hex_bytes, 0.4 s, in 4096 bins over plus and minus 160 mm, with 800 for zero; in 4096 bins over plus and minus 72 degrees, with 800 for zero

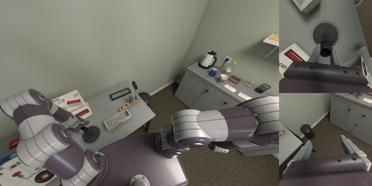R 391 613 243, 19 64 74, 98 -10 -16, 94. L -447 760 230, 0 100 0, -16 0 -99, 34. Base. Camera 925, 0 79 61, 100 0 0

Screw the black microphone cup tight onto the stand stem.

8008008008008008000008038048017FF7FFD54FFF800800800
